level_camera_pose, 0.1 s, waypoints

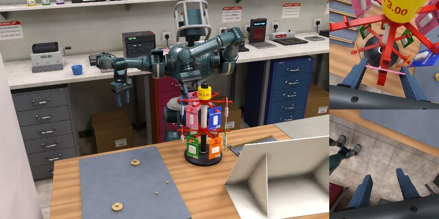R -241 659 1523, 1 100 1, -65 1 -76, 46. L 128 608 1468, 22 84 -49, -92 0 -40, 62. Base. Camera 907, -1 42 91, 100 3 0
R440665631501600501435501424046 L532652617522584451408500460062 B500500500

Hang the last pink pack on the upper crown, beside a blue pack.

R440665631501600501435501424047 L532652617521584451408500460079
